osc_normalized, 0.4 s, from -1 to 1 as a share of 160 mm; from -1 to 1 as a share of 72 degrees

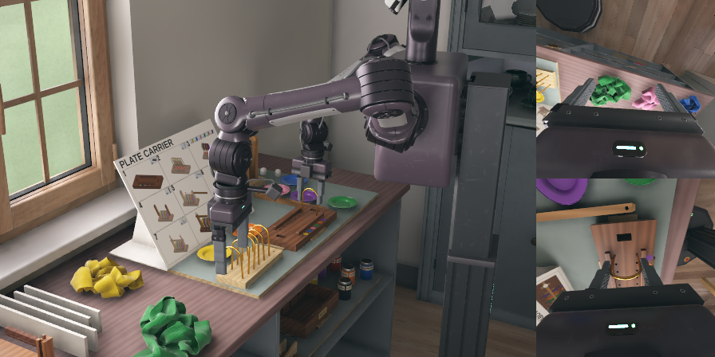R 383 -275 88, 2 6 -100, -98 20 0, 53. L 332 506 285, 0 0 -100, 0 100 0, 110. Base. Camera -158 1765 973, 29 -88 -36, -95 -32 0

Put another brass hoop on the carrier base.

[-0.005, 0.002, 0.003, 0.000, 0.000, 0.000, -0.30, -0.001, -0.002, 0.002, 0.000, 0.000, 0.000, -1.00, 0.000, 0.000, 0.000]
